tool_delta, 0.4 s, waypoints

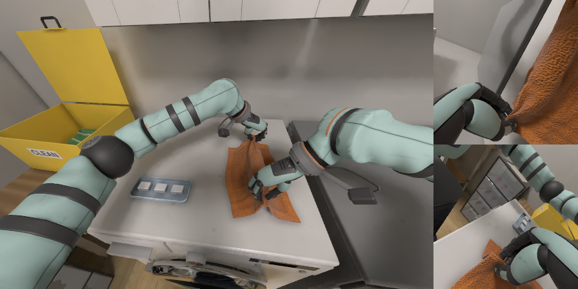R 102 315 172, -2 100 0, -100 -2 6, 4, tips 13 34 103, 17 51 105, 3 50 104. L 115 314 385, 4 95 32, -100 2 7, 3, tips 13 -34 103, 18 -50 105, 4 -50 105. Base. Head 6 24. Camera 470, -2 66 75, 100 3 0

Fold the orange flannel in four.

R500502469500500500496t501511495i500489496m500498499 L490500472501504500497t502487495i499509497m499503499 B500500500 E500500
